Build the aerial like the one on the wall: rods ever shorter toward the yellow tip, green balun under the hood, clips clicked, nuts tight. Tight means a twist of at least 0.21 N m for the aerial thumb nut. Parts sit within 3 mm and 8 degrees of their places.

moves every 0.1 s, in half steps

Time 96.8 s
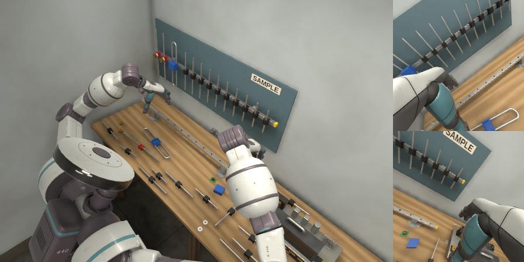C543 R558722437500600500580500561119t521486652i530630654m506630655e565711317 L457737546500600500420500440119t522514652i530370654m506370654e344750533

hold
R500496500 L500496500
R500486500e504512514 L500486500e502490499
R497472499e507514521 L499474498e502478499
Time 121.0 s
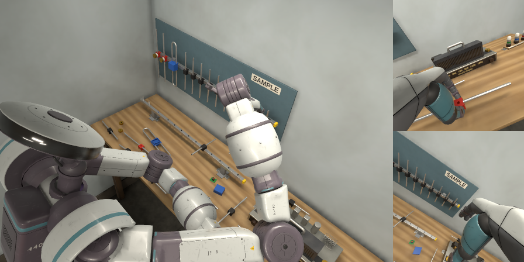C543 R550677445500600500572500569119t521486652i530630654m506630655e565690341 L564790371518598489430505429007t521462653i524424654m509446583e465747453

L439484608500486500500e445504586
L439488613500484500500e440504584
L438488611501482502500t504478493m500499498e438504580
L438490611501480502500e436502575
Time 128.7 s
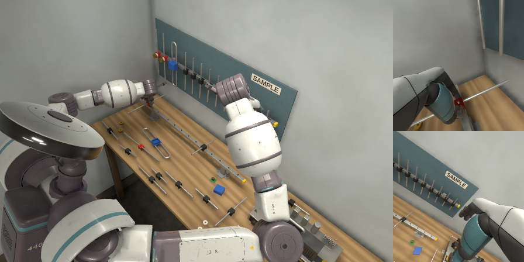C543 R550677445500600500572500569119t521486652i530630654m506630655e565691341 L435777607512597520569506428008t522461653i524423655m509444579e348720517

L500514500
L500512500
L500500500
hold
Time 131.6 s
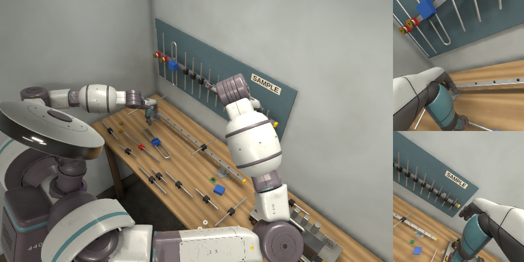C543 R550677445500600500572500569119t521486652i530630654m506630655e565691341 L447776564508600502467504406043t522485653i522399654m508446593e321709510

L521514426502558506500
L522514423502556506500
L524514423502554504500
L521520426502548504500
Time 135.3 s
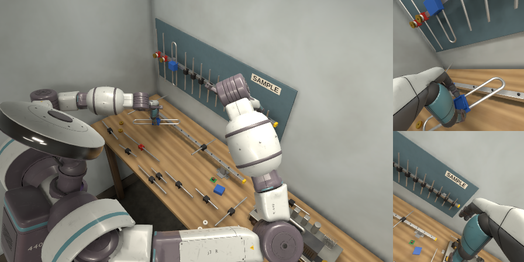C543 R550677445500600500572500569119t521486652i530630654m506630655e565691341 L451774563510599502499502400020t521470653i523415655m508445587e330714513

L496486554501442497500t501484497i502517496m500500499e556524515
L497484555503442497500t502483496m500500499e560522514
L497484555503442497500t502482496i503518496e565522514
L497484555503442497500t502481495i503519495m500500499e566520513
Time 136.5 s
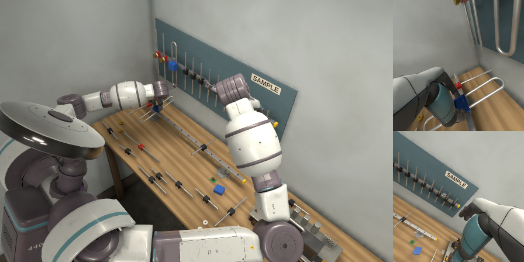C543 R550677445500600500572500569119t521486652i530630654m506630655e565691341 L450772588510598514571503430019t522470653i523416655m508445584e357723518

hold
L499506498501504497500t503472492i505528491m500500499
L498510496502506495500
L497510497502506495500t503470491i505529490m500500499
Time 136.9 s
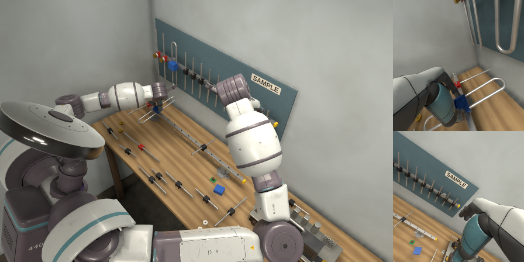C543 R550677445500600500572500569119t521486652i530630654m506630655e565691341 L450773588513598515569502428019t522469653i524416655m508445583e355723518

L499508498
L503508501t504469490i504531489m500500499
L507506506t504468490i504532489
L510502509495500504500t504467489i504533488m500499499
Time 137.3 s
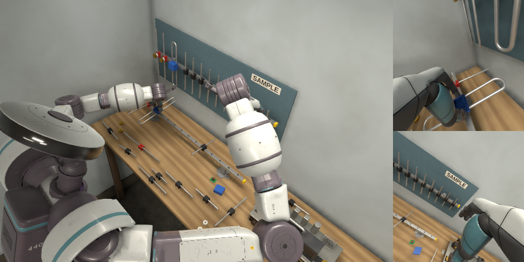C543 R550677445500600500572500569119t521486652i530630654m506630655e565691341 L450775589513598515568502427019t522469653i523416655m509445582e354724517

L510500509488500514500
L512500508482500519500t505465488i506534487m500500499
L511502511481500521500
L508504508485500517500t505464487i507536486m500500499
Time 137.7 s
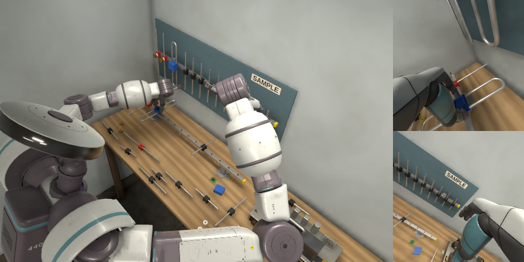C543 R550677445500600500572500569119t521486652i530630654m506630655e565691341 L452775590500600502568502427018t522469653i523416655m509445581e365723519

L503506501
L499508498t504463486i501538484m500500499
L502512499t505460485i488538483
L502518499
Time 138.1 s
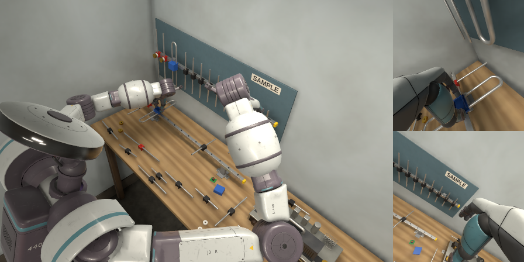C543 R549677445500600500572500569119t521486652i530630654m506630655e565691341 L452776590498600502569502427019t521469653i525416655m509445580e368723519

L498518496
L498522494t508460485i505539484m500499499
L498528496
L498532496t504460485
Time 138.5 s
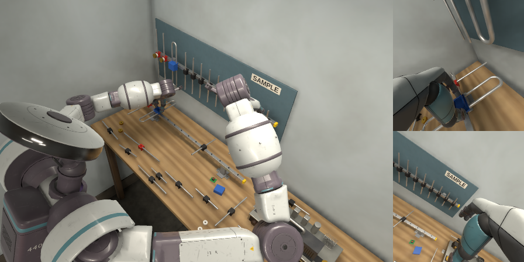C543 R550677444500600500572500569119t521486652i530630654m506630655e565691341 L452776590498600502568503427019t522469653i526416655m509444579e368724519

L499536498
L499542498
L502504504500500500500
R501502508
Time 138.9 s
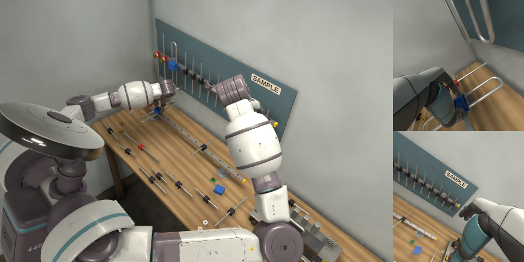C543 R550677444500600500572500569119t521486652i530630654m506630655e565691341 L452776590498600503568503427019t521468652i526415655m509444579e368724519

hold
L498504501
hold
hold
L499502503t504473492i502527491
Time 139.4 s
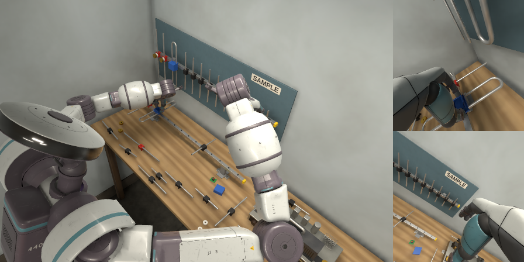C543 R550677445500600500572500569119t521486652i530630654m506630655e565691341 L452776590498600503569503427019t520469652i526415655m509444579e368724519

Lt501494499i500507499
L499500503t500501500i500499500
hold
L500496500t500499500i500499500
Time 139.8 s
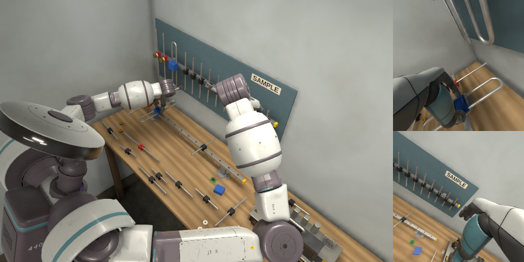C543 R550677445500600500572500569119t521486652i530630654m506630655e565691341 L452776591498600503568503427023t520472653i526414655m509444579e368724519

L499488498t500499500i500499500
L498464496500504500500t501502500i500497500
L496446486500508500500t501507500i498493500m500501505
R499500498 L486462456500524500500i497494500m500502509e442478501
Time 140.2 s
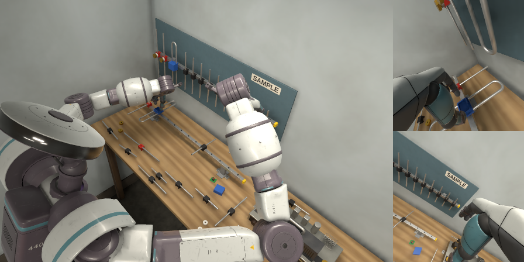C543 R550677445500600500572500569119t521486652i530630654m506630655e565691341 L452768588499600503565503424029t520476653i525408655m509445582e366722519

L475494426501542502500t501504500m500502509e404482493
L470514413501552502500t501500500i498499499m500500507
L471518415500556500500m500500505
L475520419498558501500i499500500
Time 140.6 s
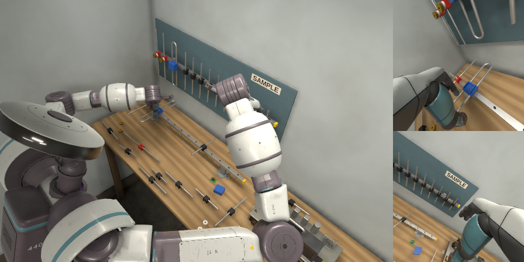C543 R550677445500600500572500569119t521486652i530630654m506630655e565691341 L446770571499600505532505405031t521477653i522407654m509446591e345718517

L476520423498558501500m500500502
L477520425498558501500
L475520426500558500500
L475520426500558500500
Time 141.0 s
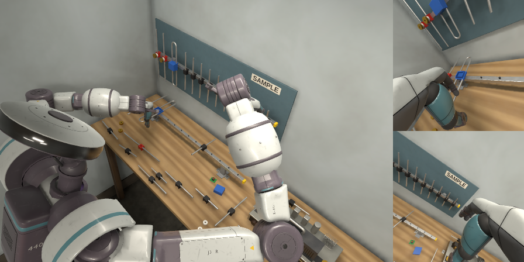C543 R550677445500600500572500569119t521486652i530630654m506630655e565691341 L442774557499600506496506400031t521477653i522406655m509446592e326712512

L475520426497558499500
L475522424497558499500
L476526423499558498500
L476534423499554498500
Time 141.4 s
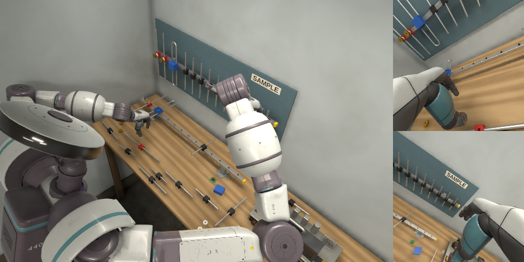C543 R550677445500600500572500569119t521486652i530630654m506630655e565691341 L436779540502600507451507413031t521477653i522406655m509446592e310703505

L478542431497548499500
L484548452497536499500
L491548473499524498500
L495534489
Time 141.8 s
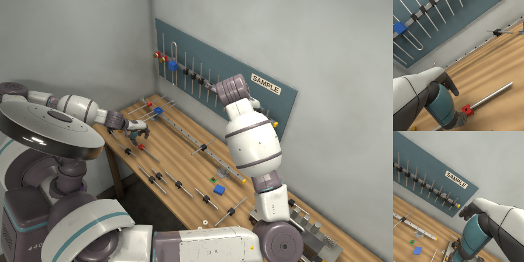C543 R550677445500600500572500569119t521486652i530630654m506630655e565691341 L433787531503600506433507426031t521477653i522406655m509446592e303698502

hold
L499502498498500501500
hold
L500500500
L501502502t500499500i500502500
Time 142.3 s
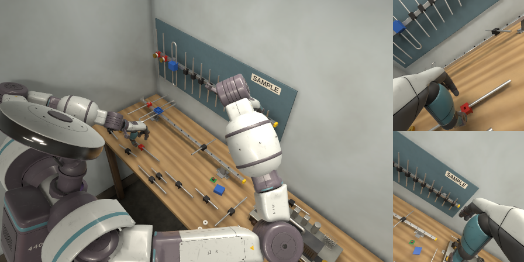C543 R550677445500600500572500569119t521486652i530630654m506630655e565691341 L433789530503600505432506427031t521477653i522406655m509446592e303698501

L500510500t500495500i500505500
L501520497498500501500i500505500
L500526496t500496500i501506500
L499526498497500499500t500497500i501506500
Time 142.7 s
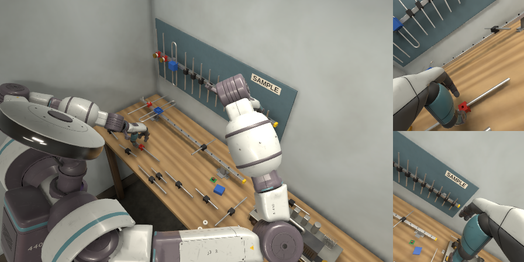C543 R550677445500600500572500569119t521486652i530630654m506630655e565691341 L433791530503600505432505427024t522473653i522411655m509446592e304700502

L499528498497500499500t500497500i501505500
L500528500498500501500t500497500i501505500
L500518500t500496500i500505500
Lt500496500i500505500
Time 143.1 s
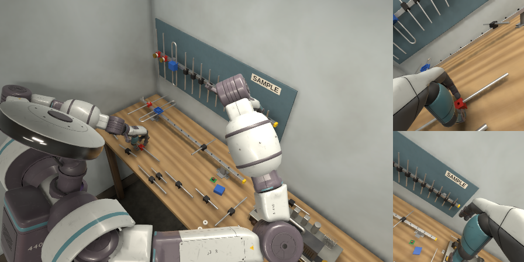C543 R550677445500600500572500569119t521486652i530630654m506630655e565691341 L433797530503600503432504427017t522469653i523418655m509446592e305702502

Lt500496500i500505500
Lt500496500i501505500
Lt500496500i501505500
Lt499500500i500501500
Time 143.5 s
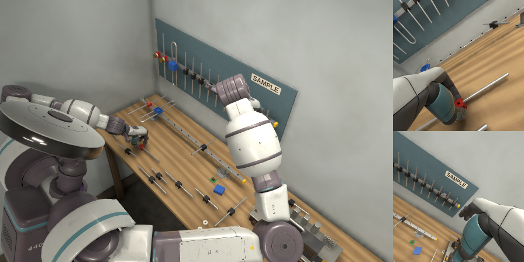C543 R550677445500600500572500569119t521486652i530630654m506630655e565691341 L433797530503600503432504427010t522465653i524423655m509446593e305702502

Lt500492498i501508497m500500499
L500498500t501483495i502517494m500500496
L500480500t503477493i504522492
L500458500500496500500m500500496
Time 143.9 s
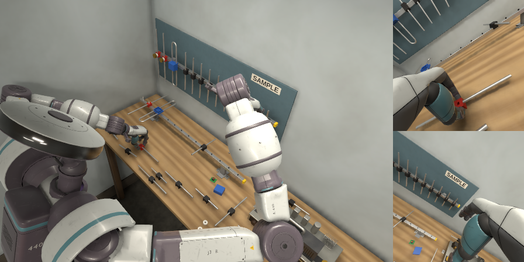C543 R550677445500600500572500569119t521486652i530630654m506630655e565691341 L433796530503600503432504427008t521464653i524425654m509446589e305701502

L499432507500486500500t503478493i504522492m500500496
L498414516500476500500m500500496
L496408541500466500500m500500496
L494416563500458500500e513490510
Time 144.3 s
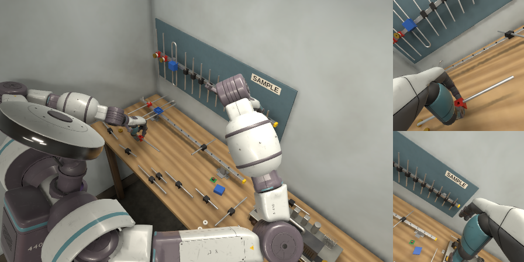C543 R550677445500600500572500569119t521486652i530630654m506630655e565691341 L432779534503600504445505417007t521463653i525425655m509446584e304697502

L493440586500454500500m500500496e524504516
L492460599501452502500e535518522
L490480604501450502500t504478494m500499497
L490488606501448502500
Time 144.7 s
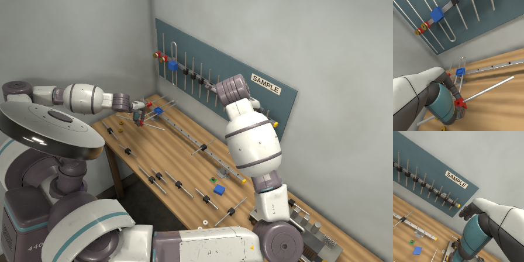C543 R550677445500600500572500569119t521486652i530630654m506630655e565691341 L430769553501600504477504403008t521463653i525425655m509445580e309699506

L492494605503448501500
L491496603503448501500
L491494603503448501500
L490494606503448501500
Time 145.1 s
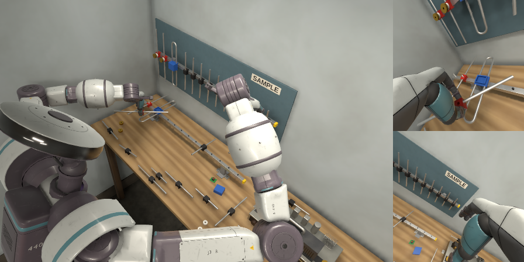C543 R550677445500600500572500569119t521486652i530630654m506630655e565691341 L428768575500600504514504401008t521463653i525425655m509445580e321707511

L491496608503448501500e580528529
L491496608501450502500
L490496610503452501500
L490498610503454503500t505478493m500500499
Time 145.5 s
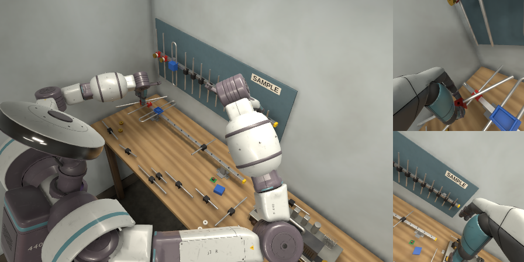C543 R550677445500600500572500569119t521486652i530630654m506630655e565691341 L427766595499600503545503411008t521463653i525425655m509445580e338713517

L490500606503460503500
L494504594503468503500
L495518565503478501500
L497530538503488501500
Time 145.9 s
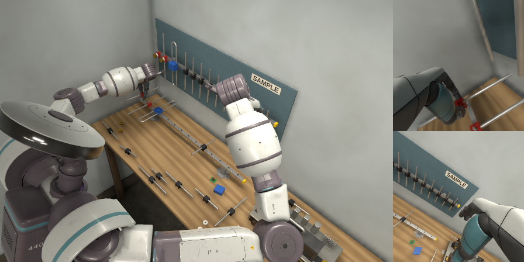C543 R550677445500600500572500569119t521486652i530630654m506630655e565691341 L425767617497600502568504427008t523463653i525425655m509445579e356716520

L497522519
L499508507503498501500
L500500500
L499502498503500501500
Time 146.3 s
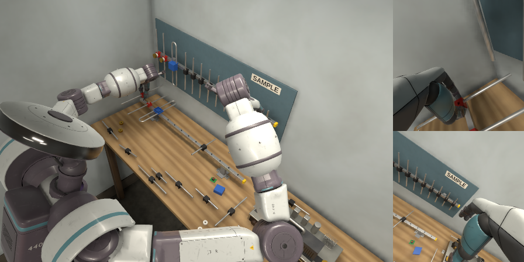C543 R550677445500600500572500569119t521486652i530630654m506630655e565691341 L424770619497600503570505429008t523463653i525425655m509445579e359717520

L500502500
hold
hold
hold
L499500498498498501500
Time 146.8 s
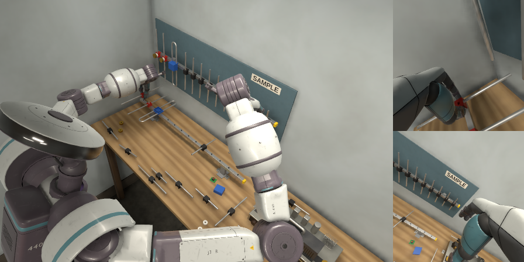C543 R550677445500600500572500569119t521486652i530630654m506630655e565691341 L424770619496600504570506428008t523463653i525425655m509445579e359717520

L497502497496494502500
L497504499496494502500
L500506500
L500506500e501494502
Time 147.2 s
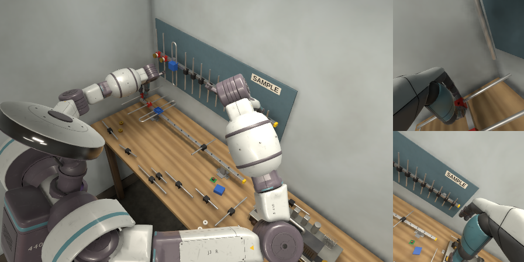C543 R550677445500600500572500569119t521486652i530630654m506630655e565691341 L424771619496600502572505431008t523463653i525425655m509445579e361717520

L500510500
L500510500
L500514500
L500512500
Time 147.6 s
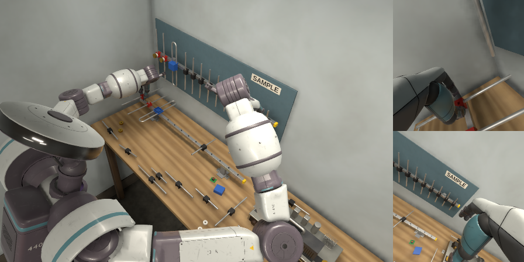C543 R550677445500600500572500569119t521486652i530630654m506630655e565691341 L424773619495600502572505431008t523463653i525425655m509445579e361717520

L500512500
L500512500
L500512500
L500510500
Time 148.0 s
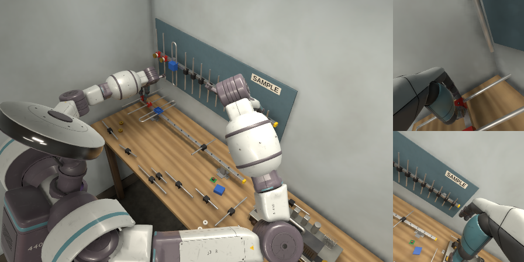C543 R550677445500600500572500569119t521486652i530630654m506630655e565691341 L424776619495600502572505431008t523463653i525425655m509445579e361718520

L500510500
L500512500
L500512500
L500512500t505478493i502521492
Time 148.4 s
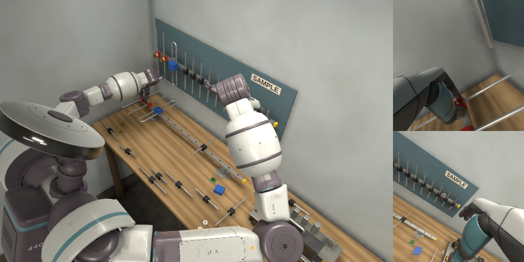C543 R550677445500600500572500569119t521486652i530630654m506630655e565691341 L424778619495600502572505431008t523463653i525425655m509445579e361719520

L500512500
L502510499
L500500500
hold
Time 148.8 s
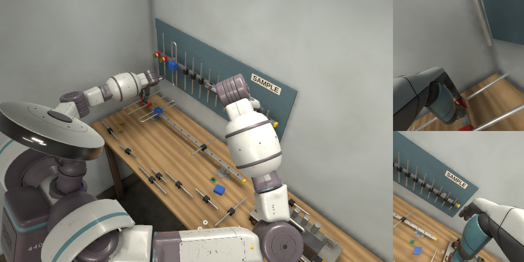C543 R550677445500600500572500569119t521486652i530630654m506630655e565691341 L424779619496600502572505430008t524463653i524425655m509445579e361720520

hold
hold
hold
hold
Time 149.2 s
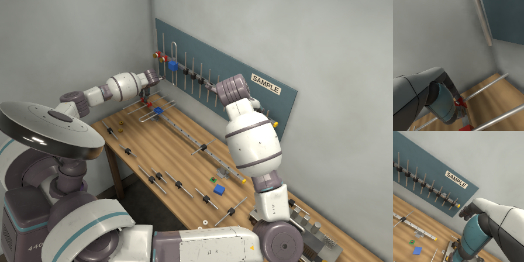C543 R550677445500600500572500569119t521486652i530630654m506630655e565691341 L424779619496600502572505430008t523463653i524425655m509445579e361720520

L501502502t502484495i502515495
L501504502t501495499i501505499
Lt501500500i500499500
L500502500t501501500
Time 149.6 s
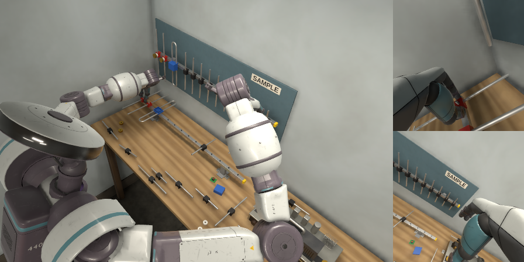C543 R550677445500600500572500569119t521486652i530630654m506630655e565691341 L424779619496600502572505431010t523464653i524423655m509445579e361720520

L502498499i500500499
L500490500t501502500i500500499
L498466496500502500500t500503500i499498500
L492444490500508500500t500507500i499491500m500500502
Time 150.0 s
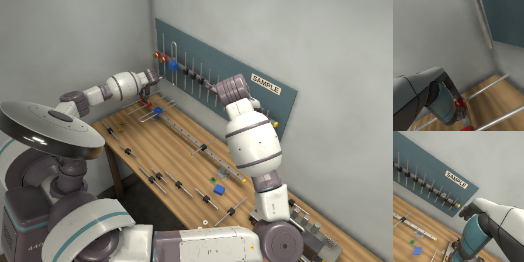C543 R550677445500600500572500569119t521486652i530630654m506630655e565691341 L424776619496600502571505430013t523466653i523422654m509445579e360719520

L472452464500524500500t499509500i499488500m500501509
L449476437500540500500t499507500i499490500m500500507
L438496424499550498500t498503500i499495500m500500508e343462466
L440500425499556498500m500500507e348446460
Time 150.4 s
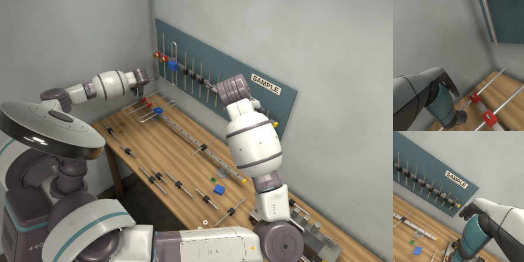C543 R550677445500600500572500569119t521486652i530630654m506630655e565691341 L417770610496600504556506417026t523474653i522410654m509445586e336713516

L446504427497558499500
L451506430497558499500
L452504433497558497500
L453504435497558497500
